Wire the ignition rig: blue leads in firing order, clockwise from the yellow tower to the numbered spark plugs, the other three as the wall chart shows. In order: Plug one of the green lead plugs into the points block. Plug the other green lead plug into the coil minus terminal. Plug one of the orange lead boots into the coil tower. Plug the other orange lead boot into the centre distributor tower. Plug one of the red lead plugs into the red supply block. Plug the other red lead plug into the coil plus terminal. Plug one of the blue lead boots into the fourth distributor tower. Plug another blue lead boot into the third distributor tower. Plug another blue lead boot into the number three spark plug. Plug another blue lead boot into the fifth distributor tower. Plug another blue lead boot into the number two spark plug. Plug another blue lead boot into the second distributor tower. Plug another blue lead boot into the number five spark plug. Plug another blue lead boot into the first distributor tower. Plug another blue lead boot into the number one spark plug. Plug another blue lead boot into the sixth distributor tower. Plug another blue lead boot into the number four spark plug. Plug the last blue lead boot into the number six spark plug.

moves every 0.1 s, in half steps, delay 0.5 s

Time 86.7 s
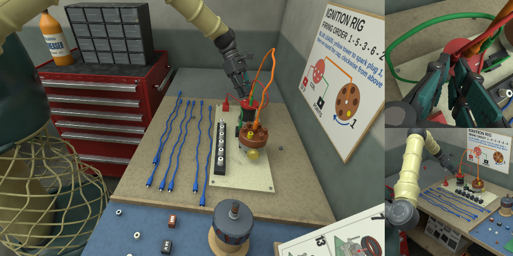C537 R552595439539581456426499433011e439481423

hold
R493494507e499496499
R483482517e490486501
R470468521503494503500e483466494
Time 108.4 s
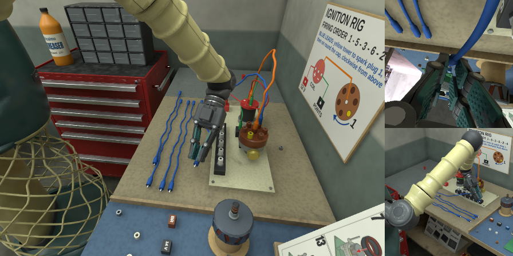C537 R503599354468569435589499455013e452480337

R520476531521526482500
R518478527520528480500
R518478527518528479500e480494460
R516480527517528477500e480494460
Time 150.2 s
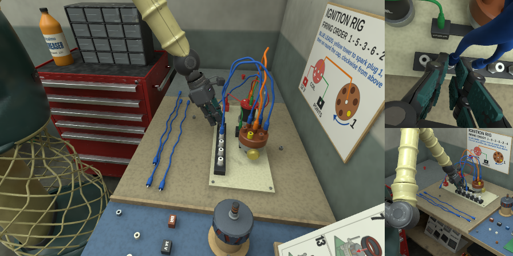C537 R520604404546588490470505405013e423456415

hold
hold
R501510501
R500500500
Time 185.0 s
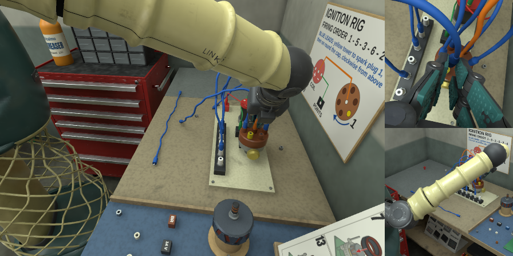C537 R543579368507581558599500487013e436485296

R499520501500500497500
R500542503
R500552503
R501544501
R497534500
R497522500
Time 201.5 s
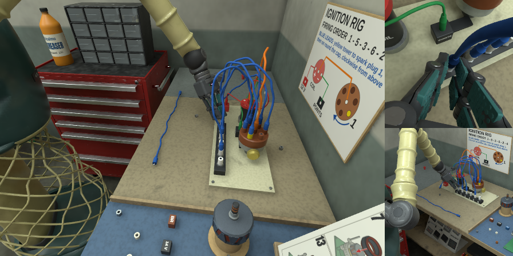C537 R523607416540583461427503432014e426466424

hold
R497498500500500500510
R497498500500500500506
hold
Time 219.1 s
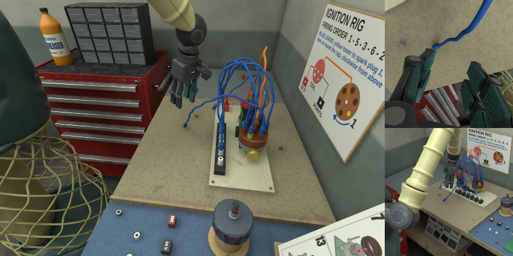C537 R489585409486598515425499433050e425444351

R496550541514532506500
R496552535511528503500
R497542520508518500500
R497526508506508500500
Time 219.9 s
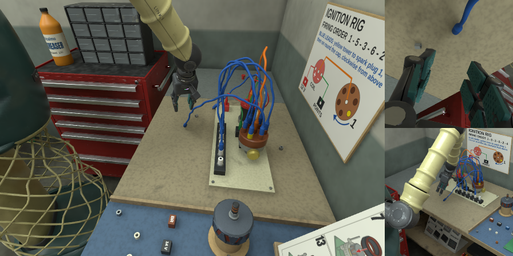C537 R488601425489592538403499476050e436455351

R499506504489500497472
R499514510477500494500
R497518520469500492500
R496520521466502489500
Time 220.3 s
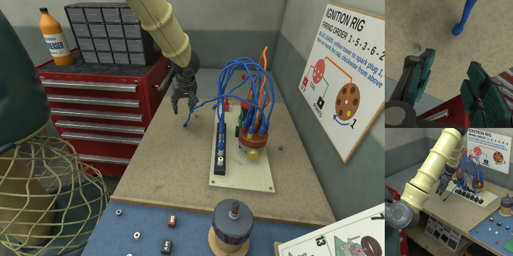C537 R488604426490591540403499478050e439458350

R497522517465502490500
R500524511466500492500
R503532497473500493500
R504536482480500494500
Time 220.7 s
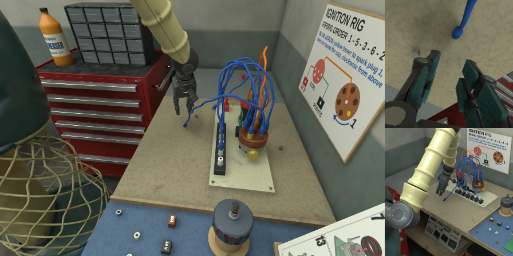C537 R488606427493595530403500478024e437455360

R504532473
R506524475
R504518479
R501514484
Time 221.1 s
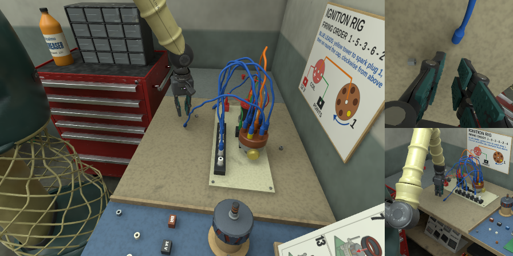C537 R487611430499600507402501478022e429452394

R501508493
hold
R500500500
R500498500500500500479
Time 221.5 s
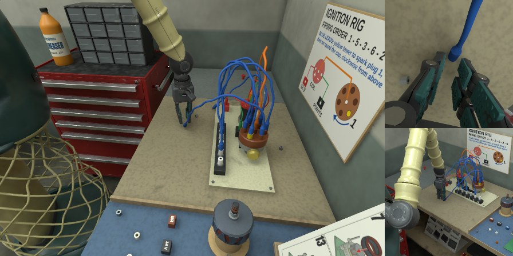C537 R488617425501600500402501478022e430456403

hold
R500500500
hold
hold
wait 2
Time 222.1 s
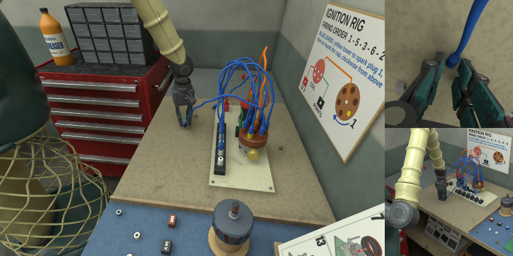C537 R489619424501600500402501478022e431458402

hold
hold
hold
R499478507e487486499
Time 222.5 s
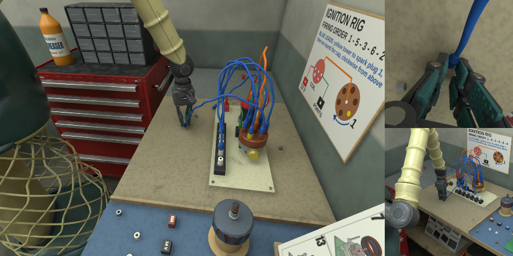C537 R489619423501600500402501478014e431458402

R499454510499498499500e473472499
R501434499493486499500e460460500
R507428482489474497500e458458497
R514438466487468496500e463466494
R518456456486466494500e475476494
R521468453486466494500
R521474453486466494500
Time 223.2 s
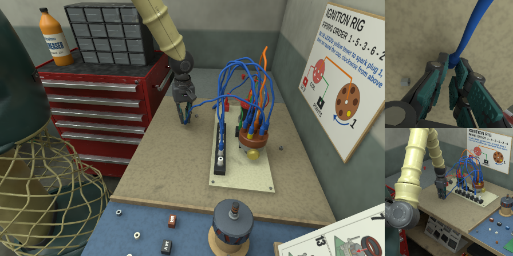C537 R489614425501600500403501478013e429455402

R523474452486466492500
R523474452486464489500
R523476452486466489500
R523476452487466487500
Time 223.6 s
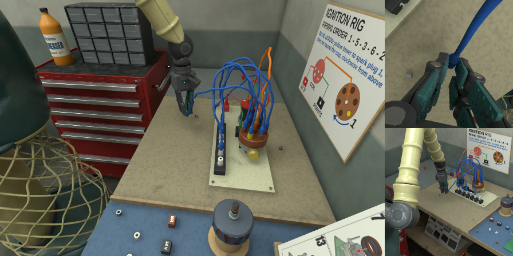C537 R491602418506600492410502457013e421447400

R524478453489466486500
R524478453487468484500
R524480456489468483500
R523482460487468482500
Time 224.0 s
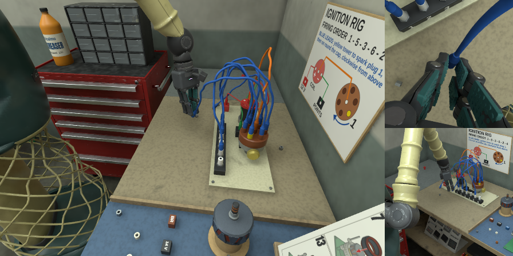C537 R496596408515598485424501435013e418444399

R523484463489470480500
R520488466490470479500
R521492467491470477500
R525496469493470476500
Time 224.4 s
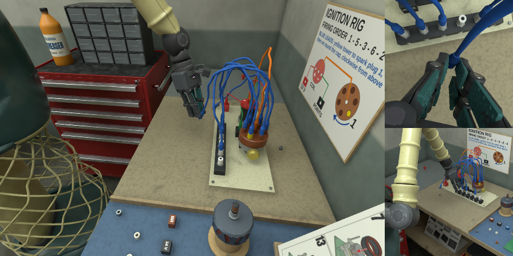C537 R502591397529594482443501418013e414441399

R537506472493472476500
R544520476496476479500e527566578
R537530483497484486500e533562558
R521530493e527546538
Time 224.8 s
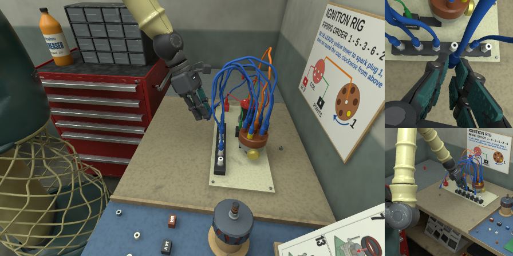C537 R507588389546587483464501407013e410441406

R508518497e516526521
Re504510510
hold
R499500499500500500500
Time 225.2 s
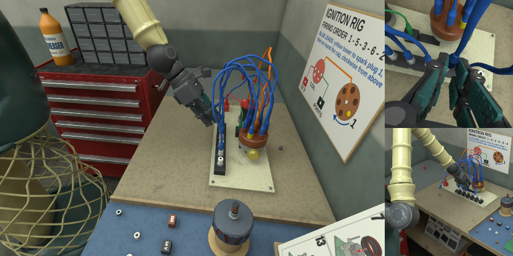C537 R514589383562578491485501401013e412449420

hold
hold
R499520501e513516504
R500542503499500499500e525530511
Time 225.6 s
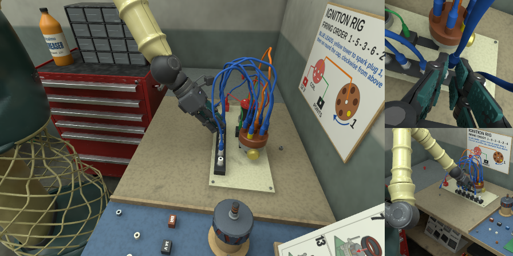C537 R517594382565576492487501401013e416456425

R501550501e530534510
R500544500e525528503
R497532500e520522503
R497522500e514518506
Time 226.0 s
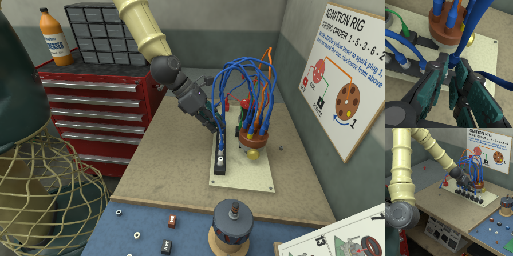C537 R517594382565576492488501401013e416456425

R501520501e511518508
R501524501e511520508
R503526500e514518503
R503528500e517514491
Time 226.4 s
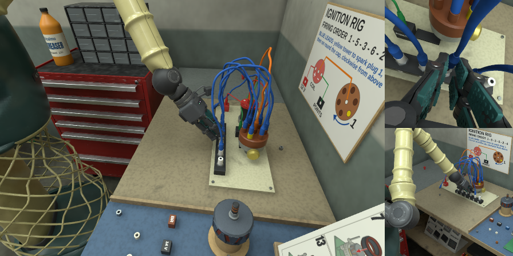C537 R517603382565576492487500401013e421462426

R503524500e516506487
Re513502484
hold
hold
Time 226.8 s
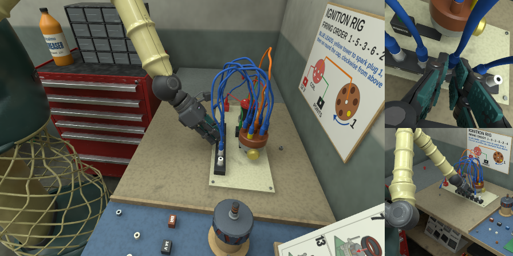C537 R517607382566575492487500401013e424466428

R501508501
R501498501
R500496500
hold
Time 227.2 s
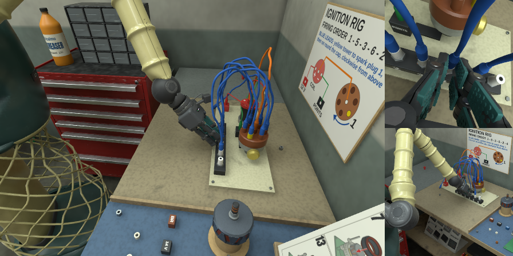C537 R517608382567574492487500401013e425468429

hold
R500498503499500499510
R500498503499500499506
R499498501500500500500
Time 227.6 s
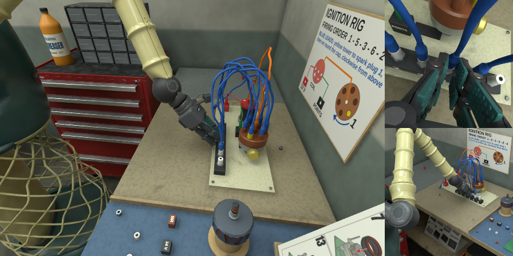C537 R517608382566575491487500401013e424466427

hold
R492494500
R479482504
R465468513501502501500
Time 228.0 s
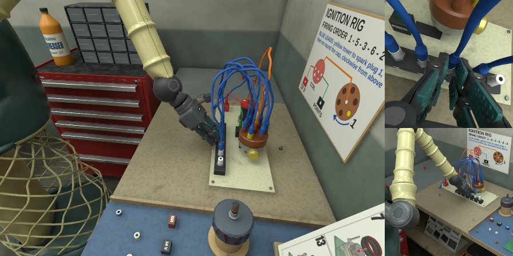C537 R517608382565575492487500401014e424465426

R452456523503506506500
R458460540506512511500
R477474559510518518500
R496486575511520525503
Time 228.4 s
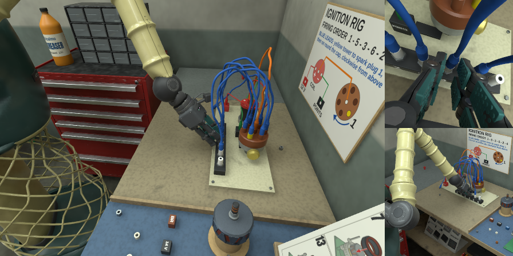C537 R517608382565576492487500401020e424465426

R506492582514520528500
R509490585514520528509
R509488588516520527500
R510488592517520528506
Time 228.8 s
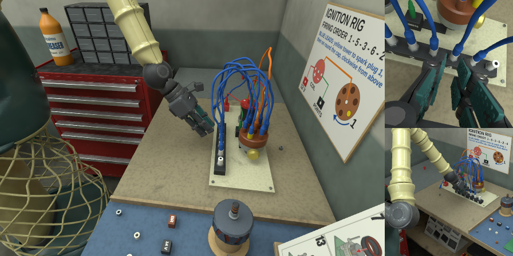C537 R508600387562578491483502402020e414455425

R513492592517518528500
R517492590517516528506e552518439
R519492589518516530500e556528443
R520494588518514530506e559538455
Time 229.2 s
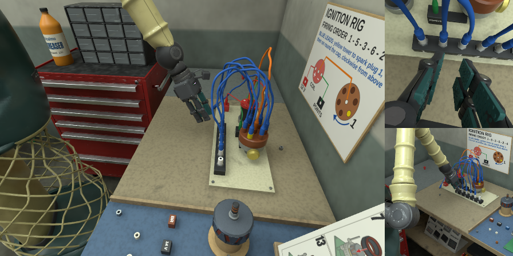C537 R508597404544589490467506406029e414447411

R520498588518512530500e561546465
R520498585517512531500e561554470
R521500581517512531500e562562474
R521504575517510531500
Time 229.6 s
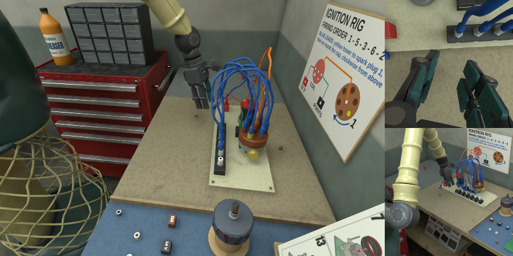C537 R510595423524597496453508412042e422448400

R523508571517510531500
R520522562517510528503
R513542549516508524500
R504550533511504517500
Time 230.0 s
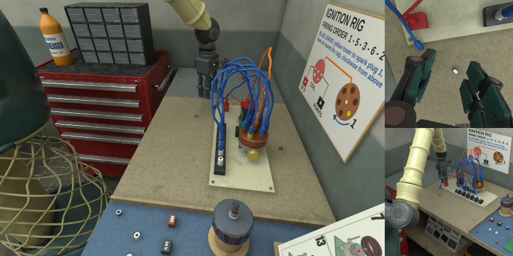C537 R514593442502600506443506418048e434457393

R500540517506502508500
R499524507
hold
hold
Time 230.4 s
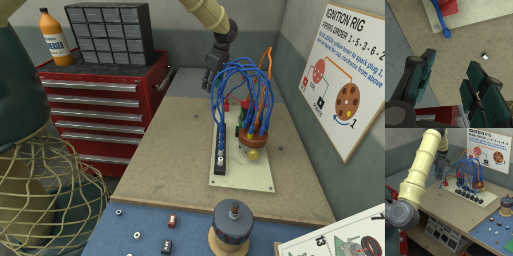C537 R518595457481597518436502423048e446472391

R500500500
hold
R497502500500496497470
R493508499497486492500
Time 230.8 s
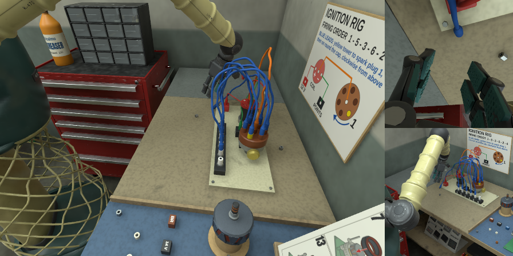C537 R519603462473594523435500424051e452482392

R487512496493478487500
R483514497491474483500
R483516497490472482500
R483518494490470482500
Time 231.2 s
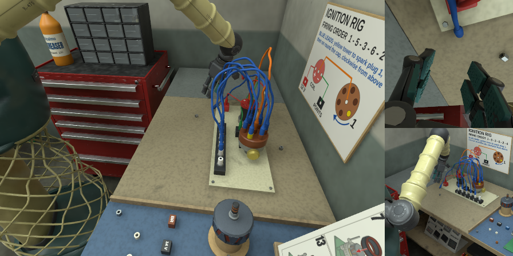C537 R519604462474594523435500424051e452482392

R486516494490470482500
R486516497490470482500
R496522496491476483500
R513530493493482487500
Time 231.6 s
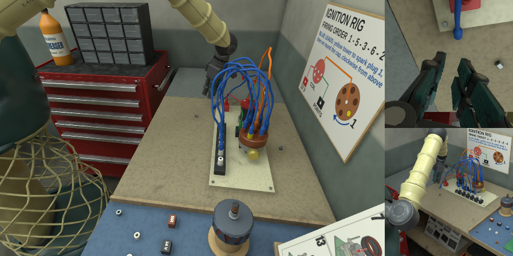C537 R516606461479597516446503416021e450479395

R525530489496488493500
R527526490
R523518494
R518514496
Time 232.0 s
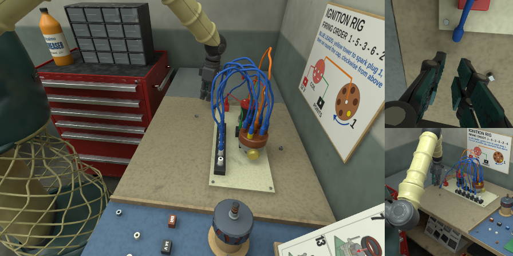C537 R513610460491599506466502406021e445475401

R513510499
R507506499
hold
hold
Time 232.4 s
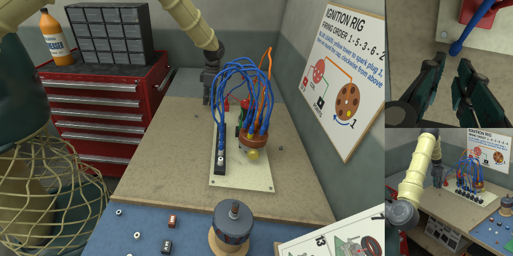C537 R517616458496600502476501403021e446479404

R499498501500500500479
hold
hold
hold
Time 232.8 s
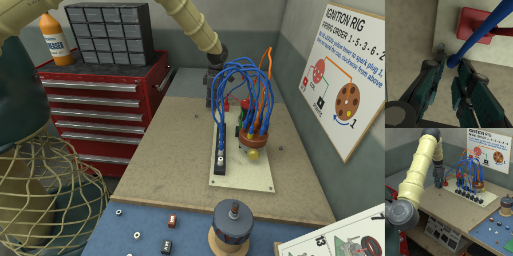C537 R520619458496600502476501403021e448482404

hold
hold
hold
R492480500
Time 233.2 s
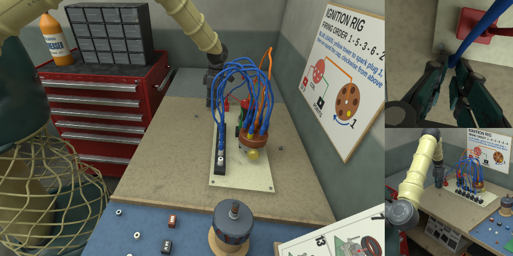C537 R520619458496600502476501403014e448482404

R484456499500498497500e484464487
R486434480500492494500
R487426453497486492500
R490434428499482490500
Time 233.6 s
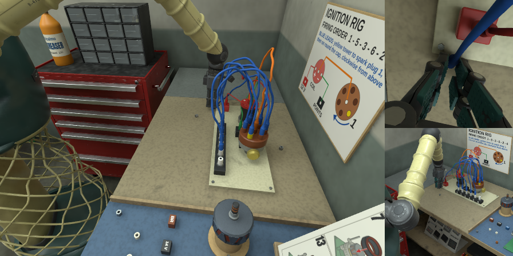C537 R520619458496600502476501403014e448482404

R487450411499480490500
R486462401497478489500
R484468397497478489500
R483470398499478487500
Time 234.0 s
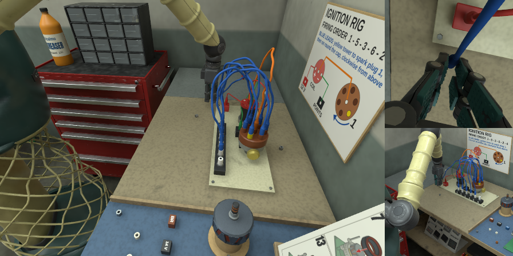C537 R518608455499600502480502402014e445475401

R484470400500480486500e469452421
R484470400500480486500
R483472398500480486500
R483472398501478484500
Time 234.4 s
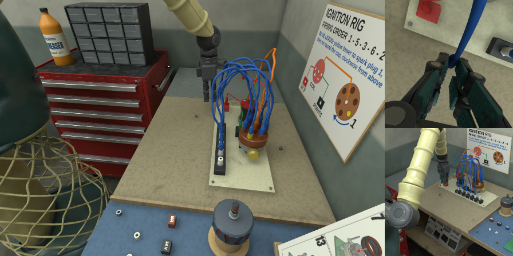C537 R515598435508600501495502400014e438460389

R483472401503478483500
R486474398503480483500
R489478398504480482500
R493484397504478482500
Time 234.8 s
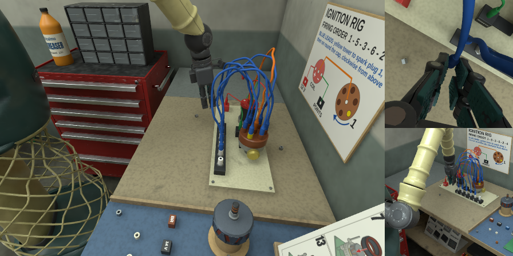C537 R512592413519598504511502401014e431449371

R497488395506478480500
R503494395508478480500
R510502400510478482500
R524518414510480482500
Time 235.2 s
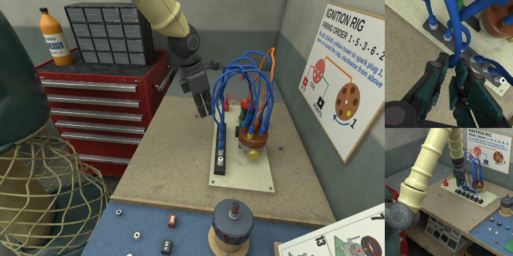C537 R509586391530595510527501404014e422441353

R535528433508482483500
R531534466506488489500
R518530493
R507518504500500497500
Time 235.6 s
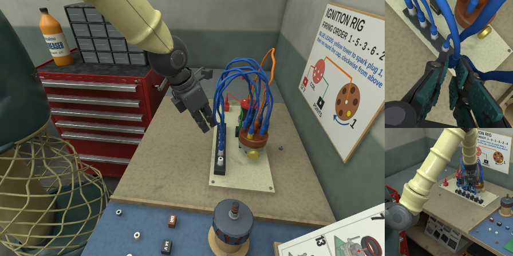C537 R509584368541589521543501410014e414442326

hold
hold
R497500500
hold
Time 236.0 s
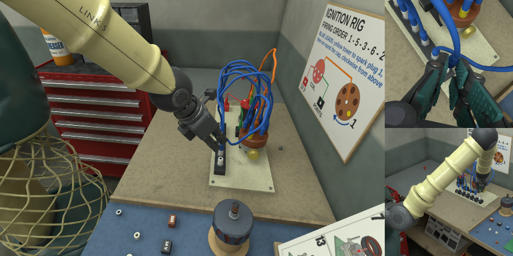C537 R515591356547583531554502416014e414456299

hold
hold
R499520504
R501544501501500499500
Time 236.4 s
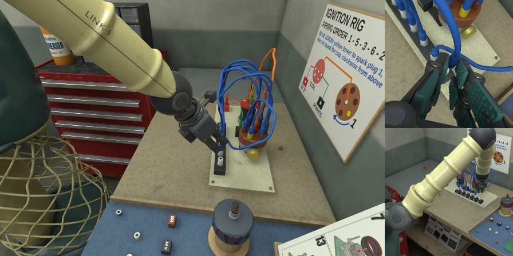C537 R515591357548582531554500416014e416456300

R503556500
R500552500
R499538501
R499524501
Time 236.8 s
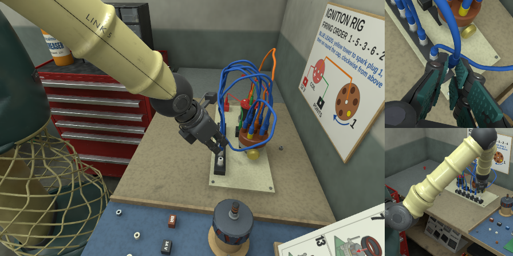C537 R516592357548582531554501416014e416457300

R499520501
R500526500
R503528500
R503532500
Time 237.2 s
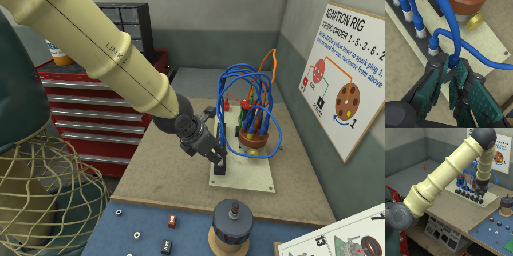C537 R516604356548582531554501416014e422460304

hold
R503524500
hold
hold
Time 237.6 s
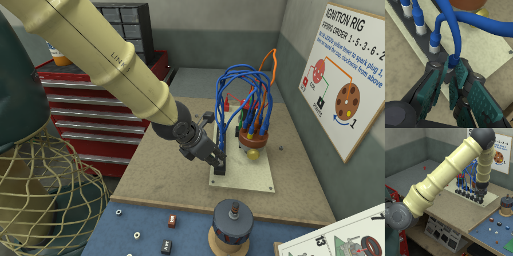C537 R516607357549581532554501416014e426462306

R503512500
R501502499
R500500500
hold
hold
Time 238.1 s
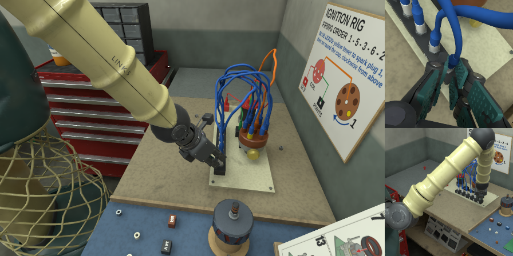C537 R516607357550580533554501416014e427462307

R501500501500500500510
R500500500500500500506
R500500500
hold
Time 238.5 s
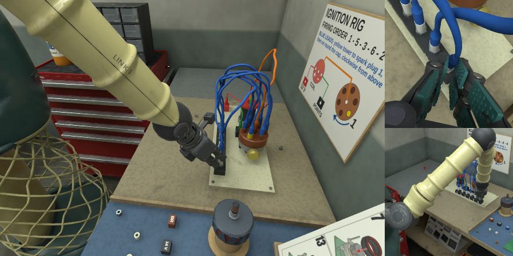C537 R516607357548582532554501416014e426462306

R492492497
R480480489
R469466486503504503500
R463456492506512508500
